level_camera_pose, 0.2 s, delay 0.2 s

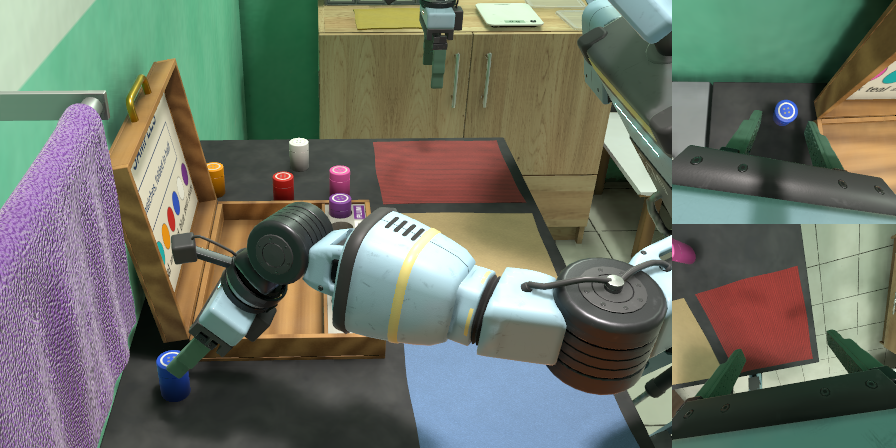R 179 507 1363, 0 100 0, -2 0 100, 110. L -169 597 694, -60 79 14, 22 -1 98, 59. Base. Camera 680, 0 53 85, 100 0 0
R545627591500600500498500600110 L458649423440579514522499598059 B500500500

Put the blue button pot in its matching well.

L454654425440579513519499598056
